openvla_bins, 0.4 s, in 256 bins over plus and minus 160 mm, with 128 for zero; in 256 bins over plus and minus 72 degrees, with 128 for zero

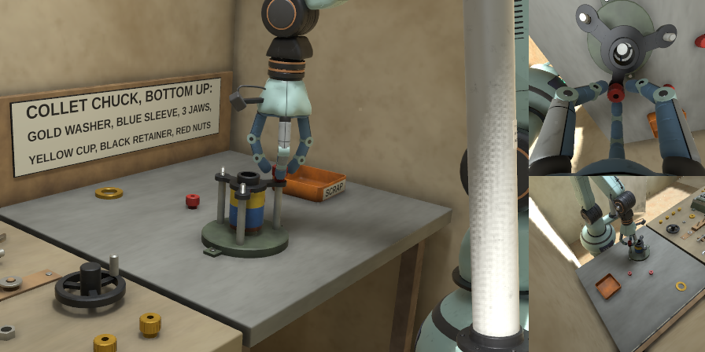R 25 -16 1118, -6 96 29, -5 -29 96, 30, tips 0 -23 147, 20 11 147, -20 12 146. Base. Camera 434, 6 -96 -29

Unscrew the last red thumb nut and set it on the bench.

128 128 128 123 209 152 55 128 128 128 128 128 128 128 128 128 128 128 128
